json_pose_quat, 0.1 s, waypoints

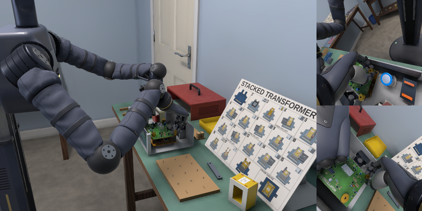R 543 -109 891, 0 0 -100, 93 38 0, 8, tips 13 34 124, 23 58 125, 6 57 124, -10 41 57, -22 42 51. L 450 8 891, 0 0 -100, 61 79 0, 8, tips 16 -35 123, 24 -59 125, 5 -57 124, -10 -41 57, -21 -41 51. Base. Camera 244 -1077 1397, 22 90 -37, 97 -24 -2
{"right": {"position": [0.543, -0.109, 0.891], "rotation": [0.000, -0.558, -0.830, 0.001], "gripper": 0.008, "thumb": [0.013, 0.034, 0.124], "index": [0.023, 0.058, 0.125], "middle": [0.006, 0.057, 0.124], "ring": [-0.010, 0.041, 0.057], "little": [-0.022, 0.042, 0.051]}, "left": {"position": [0.450, 0.008, 0.891], "rotation": [0.000, 0.322, 0.947, 0.000], "gripper": 0.008, "thumb": [0.016, -0.035, 0.123], "index": [0.024, -0.059, 0.125], "middle": [0.005, -0.057, 0.124], "ring": [-0.010, -0.041, 0.057], "little": [-0.021, -0.041, 0.051]}, "base": [0.000, 0.000, 0.000]}

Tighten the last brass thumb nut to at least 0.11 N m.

{"right": {"position": [0.544, -0.108, 0.892], "rotation": [0.000, -0.557, -0.830, 0.000], "gripper": 0.000, "thumb": [0.015, 0.041, 0.122], "index": [0.022, 0.055, 0.124], "middle": [0.006, 0.055, 0.123], "little": [-0.021, 0.041, 0.052]}, "left": {"position": [0.450, 0.007, 0.892], "rotation": [0.000, 0.331, 0.944, 0.000], "gripper": 0.000, "thumb": [0.015, -0.042, 0.121], "index": [0.023, -0.056, 0.124], "middle": [0.005, -0.054, 0.123], "little": [-0.021, -0.040, 0.051]}}
